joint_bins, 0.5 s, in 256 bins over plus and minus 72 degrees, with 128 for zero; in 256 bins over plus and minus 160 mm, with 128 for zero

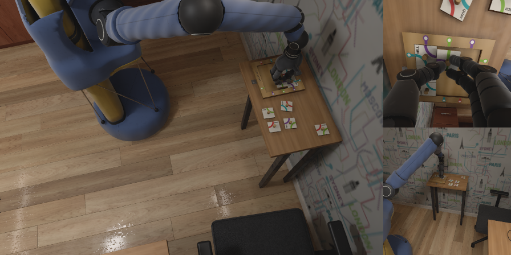R joints -24 135 -4 102 -47 32 -43, 662 -667 832, 1 0 -100, -97 24 -1, 2, tips 0 -13 177, 15 13 178, -15 9 177. Torso joints 455. Base. Camera 5 -1180 1994, 14 38 -91, 89 -45 -5

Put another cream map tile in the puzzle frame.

127 127 128 128 129 127 128 0 128 128 128 128 128 128 128 128 128 128 128 128 128
